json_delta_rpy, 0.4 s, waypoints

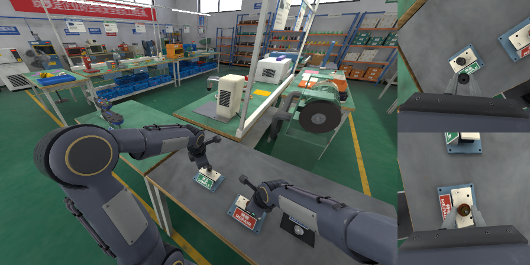R 434 82 79, 27 25 -93, 96 -7 26, 35. L 432 323 167, 37 2 -93, -58 -77 -25, 24. Base. Camera 42 55 666, 66 50 -57, 61 -79 0

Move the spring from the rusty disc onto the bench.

{"right": {"position": {"x": 4.2, "y": -0.8, "z": 7.8}, "rotation": {"roll": 10.3, "pitch": 14.3, "yaw": 6.5}, "grip": 0.29}, "left": {"position": {"x": 0.1, "y": -0.2, "z": 0.0}, "grip": 0.15}, "base": {"forward": -0.1, "left": -0.2, "turn_left": 0.0}}
